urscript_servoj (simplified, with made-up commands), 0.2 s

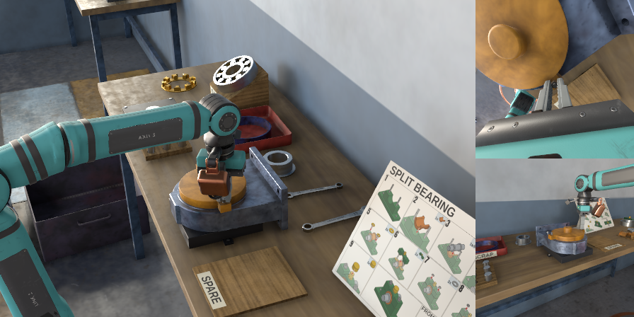R joints 2 -16 112 0 83 132, 495 -16 134, 0 0 -100, 71 -70 0, 12. Camera -222 -1222 1054, 46 73 -50, 83 -56 -5
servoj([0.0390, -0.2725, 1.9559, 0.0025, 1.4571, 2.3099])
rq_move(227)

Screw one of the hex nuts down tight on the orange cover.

servoj([0.0399, -0.2715, 1.9588, 0.0022, 1.4542, 2.3174])
rq_move(192)
